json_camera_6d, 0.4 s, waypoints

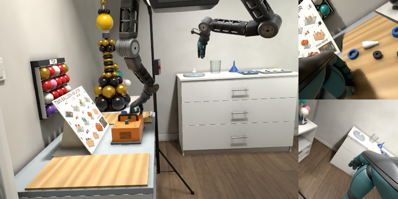R 345 -286 1566, 5 97 22, 7 -22 97, 96, tips 15 -12 123, 21 106 124, 4 106 125, -13 107 122. L -80 113 1537, 5 98 21, 97 -9 21, 17, tips 15 -28 125, 24 -58 125, 6 -61 125, -10 -41 60. Base. Camera 476, -6 -97 -22
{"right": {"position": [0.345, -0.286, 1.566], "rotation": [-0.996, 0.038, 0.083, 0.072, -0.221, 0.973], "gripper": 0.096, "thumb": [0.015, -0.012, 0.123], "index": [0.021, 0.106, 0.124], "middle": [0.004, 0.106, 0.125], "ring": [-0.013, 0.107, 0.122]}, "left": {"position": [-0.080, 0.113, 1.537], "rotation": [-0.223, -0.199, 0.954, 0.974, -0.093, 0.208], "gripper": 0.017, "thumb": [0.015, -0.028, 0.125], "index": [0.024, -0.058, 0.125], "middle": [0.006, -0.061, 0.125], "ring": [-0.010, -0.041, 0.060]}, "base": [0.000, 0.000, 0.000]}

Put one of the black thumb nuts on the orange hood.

{"right": {"position": [0.345, -0.286, 1.566], "rotation": [-0.996, 0.038, 0.083, 0.072, -0.221, 0.973], "gripper": 0.096, "thumb": [0.015, -0.012, 0.123], "index": [0.021, 0.106, 0.124], "middle": [0.004, 0.106, 0.125], "ring": [-0.013, 0.107, 0.122]}, "left": {"position": [-0.083, 0.062, 1.494], "rotation": [-0.284, -0.186, 0.940, 0.957, -0.107, 0.268], "gripper": 0.001, "thumb": [0.016, -0.040, 0.122], "index": [0.023, -0.054, 0.124], "middle": [0.006, -0.057, 0.123], "ring": [-0.010, -0.042, 0.057]}, "base": [0.000, 0.000, 0.000]}
